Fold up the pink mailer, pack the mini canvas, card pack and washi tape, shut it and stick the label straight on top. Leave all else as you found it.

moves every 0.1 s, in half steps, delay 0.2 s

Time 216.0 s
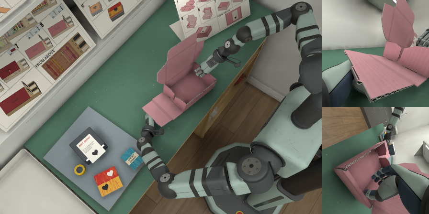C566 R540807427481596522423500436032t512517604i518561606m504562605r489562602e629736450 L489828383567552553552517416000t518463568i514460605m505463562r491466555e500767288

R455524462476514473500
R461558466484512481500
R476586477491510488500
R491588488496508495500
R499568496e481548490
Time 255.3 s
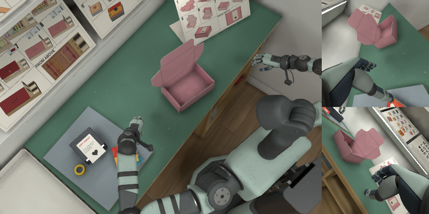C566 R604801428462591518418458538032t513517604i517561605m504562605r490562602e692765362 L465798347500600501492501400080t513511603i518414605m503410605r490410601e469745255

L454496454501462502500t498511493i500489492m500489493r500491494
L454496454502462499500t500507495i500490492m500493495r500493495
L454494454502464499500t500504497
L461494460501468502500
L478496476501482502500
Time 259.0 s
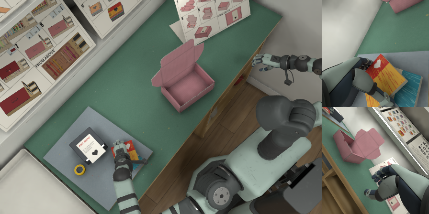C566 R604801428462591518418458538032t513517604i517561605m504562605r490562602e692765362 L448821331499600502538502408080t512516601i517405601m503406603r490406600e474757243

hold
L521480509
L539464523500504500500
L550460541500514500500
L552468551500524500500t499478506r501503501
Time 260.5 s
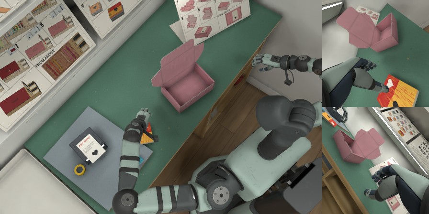C566 R604801428462591518418458538032t513517604i517561605m504562605r490562602e692765362 L474807365500600502477502403066t512494607i517417606m503412605r489409601e465740274

Lt500507498r500502501
Li500499500m500499500
hold
Lr500501500
L495496491500492500500t500503499i500497499m500497499r500497499
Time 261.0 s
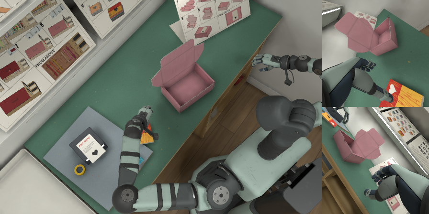C566 R604801428462591518418458538032t513517604i517561605m504562605r490562602e692765362 L474806365501600503475503403080t512509604i517413605m503412605r489412602e465740274

L486490480500480500500t500506497i500493497m500493498r500493497
L479486474500470500500t500509496i500490495m500491496r500490495
L478486472500468500500t499510494i500487492m500489494r500491495
L478486472500470500500t498511493i500487491m500489492r500489493
L476488473500470500500t499508494
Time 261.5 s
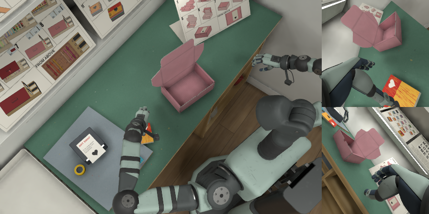C566 R604801428462591518418458538032t513517604i517561605m504562605r490562602e692765362 L471804361500600503493503400080t512518600i517405602m503403601r489402598e466740269

L476486473500468500500t501505496r500495496
L479486474500470500500
L486490480501478502500
L494496490
L499498496498498501500
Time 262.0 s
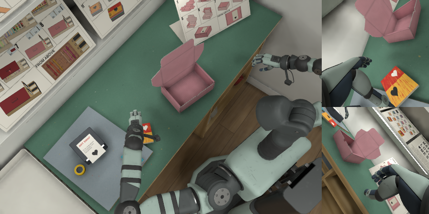C566 R604801428462591518418458538032t513517604i517561605m504562605r490562602e692765362 L465801355500600504519504402080t512526594i517395594m503395595r489395592e468741262

hold
hold
hold
L515542511490498506500
L524586523478496511500
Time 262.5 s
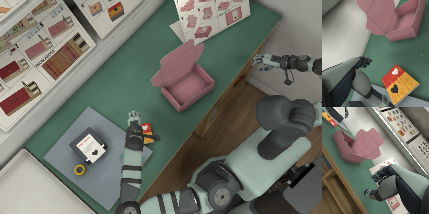C566 R604801428462591518418458538032t513517604i517561605m504562605r490562602e692765362 L465801354499600503520503402080t512526594i517395594m503395595r489394592e468740262

L523608521480498510500e485508588
L512602508488498507500e487528554
L502578495
L498554490
L498526494
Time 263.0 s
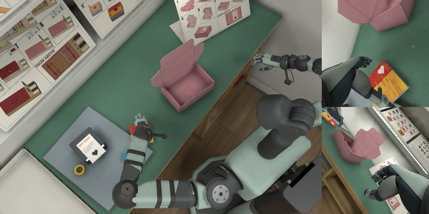C566 R604801428462591518418458539032t513517604i517561605m504562605r490562602e692765362 L468825357493599489522491403080t512526594i517395594m503395595r489394592e464743278

hold
L500500500500500500500
hold
L501498497
hold
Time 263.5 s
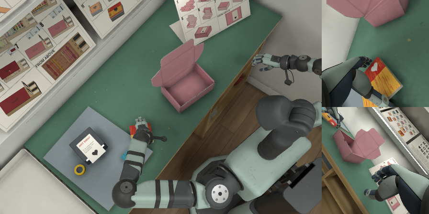C566 R604801428462591518418458538032t513517604i517561605m504562605r490562602e692765362 L468828357493599489522491403080t512526594i517395594m503395595r489394592e464745279

hold
L501498497
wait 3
Lt500498502i500504503m500503503r500503503
Lt500495504i500507505m500507505r500507505
Lt500491506i500510507m500510507r500510507
Lt500490506i500511507m500511507r500511507
Li500510505m500511505r500511505
Lt501499501i500502501m500505503r500506503
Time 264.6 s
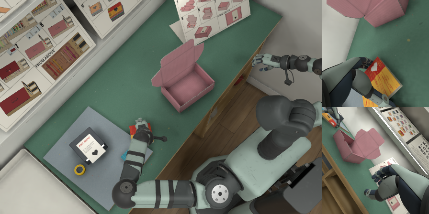C566 R604801428462591518418458538032t513517604i517561605m504562605r490562602e692765362 L468828357493599489522491403080t512520598i517403600m503403601r489402598e464745279

Lt500503497i500506502m500500499r500501500
Lt500500499i500505502
Lt499497500i500507503m500502500
Lt500494502
Li500505502
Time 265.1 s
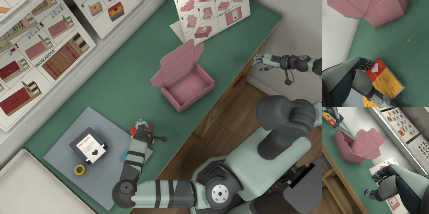C566 R604801428462591518418458538032t513517604i517561605m504562605r490562602e692765362 L468828357493599489522491403080t513521598i517407602m503407603r489408601e464745278

Lt500497502
Lt499498501
L499500498
hold
Lt500495502m500502501
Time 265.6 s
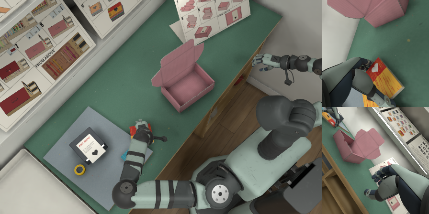C566 R604801428462591518418458538032t513517604i517561605m504562605r490562602e692765362 L468828357493599489522491403080t512519599i518407602m503408604r489407601e464745278

hold
hold
Lm500503500
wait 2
L502478499500502500500
L506456504501504497500
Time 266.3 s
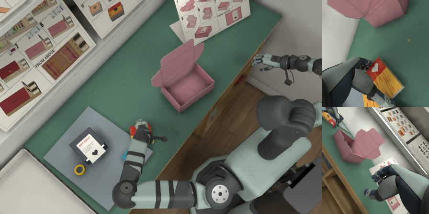C566 R604801428462591518418458538032t513517604i517561605m504562605r490562602e692765362 L468828357493599489522491403080t513518599i518406602m503408604r489407601e464745278

L513444512508514493500
L520448518514524486500
L523450525516530485500
L524454529514530486500
L531460535512532491500
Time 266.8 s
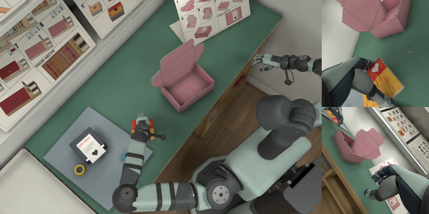C566 R604801428462591518418458538032t513517604i517561605m504562605r490562602e692765362 L472816361499600498506498400080t513518599i518406602m503408604r489407601e465742274

L540464542507536495500t498495502m501503501
L545468545503538501500
L548472546501536504500e504482559
L550476547500536504500e506484564
L554478552499536503500
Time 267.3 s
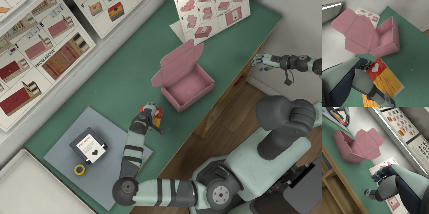C566 R604801428462591518418458538032t513517604i517561605m504562605r490562602e692765362 L482807372502600502475503403080t512517600i518406602m504408604r489407600e466738283

L563484557499536503500
L571490562501536502500
L579496566501534502500
L582500567502532499500
L583500569502532499500t500496501m500504501r500501501e539508594
